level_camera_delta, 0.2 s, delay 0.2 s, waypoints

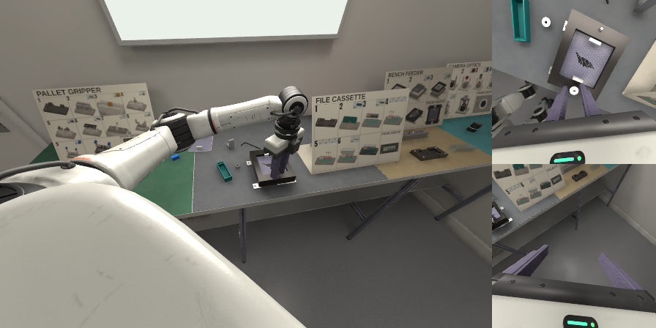R 416 190 -70, 30 83 47, 80 5 -59, 128. L 114 437 395, 0 100 0, 74 0 67, 30. Base. Head 36 45. Camera 513, 0 71 71, 100 0 0

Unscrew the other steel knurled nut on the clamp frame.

L500500500500557500500 B500500500 E499500
